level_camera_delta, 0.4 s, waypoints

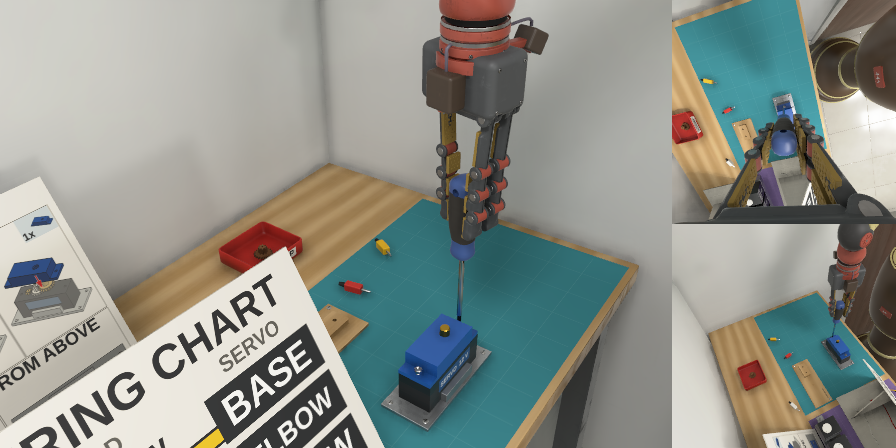R 118 392 617, 1 100 0, 62 -1 -79, 31. Camera 613, -3 55 84, 100 5 0

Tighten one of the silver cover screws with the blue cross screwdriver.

R501502501499406500491
